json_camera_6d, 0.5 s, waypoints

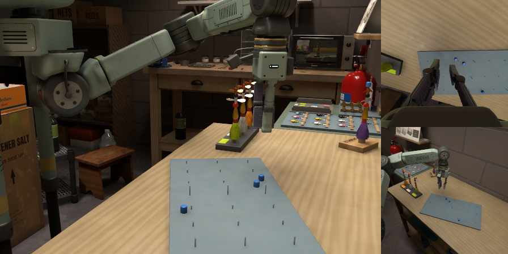R 158 -11 791, -1 97 26, 2 26 -97, 22. Base. Camera 310, 0 -97 -25
{"arm": {"position": [0.158, -0.011, 0.791], "rotation": [1.000, 0.004, 0.026, 0.024, 0.257, -0.966], "gripper": 0.022}, "base": [0.000, 0.000, 0.000]}

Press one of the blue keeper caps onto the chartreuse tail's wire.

{"arm": {"position": [0.154, 0.062, 0.766], "rotation": [0.999, -0.002, 0.038, 0.037, 0.248, -0.968], "gripper": 0.022}, "base": [0.000, 0.000, 0.000]}
